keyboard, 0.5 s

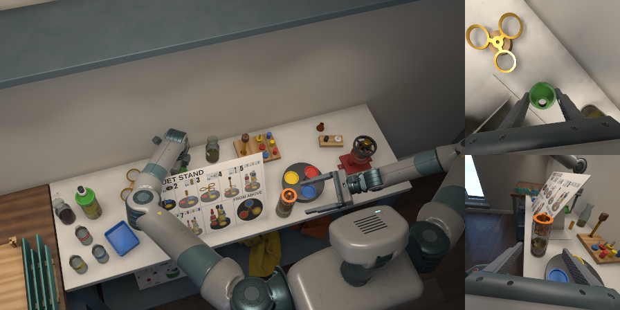R 347 1577 710, -87 48 -7, -8 0 100, 104. L -137 1634 827, 0 100 0, 30 0 95, 66. Base. Camera 1678, 4 87 49, 100 -4 0

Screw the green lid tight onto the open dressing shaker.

R> a2 f2 s1 q1 j1 L> x10
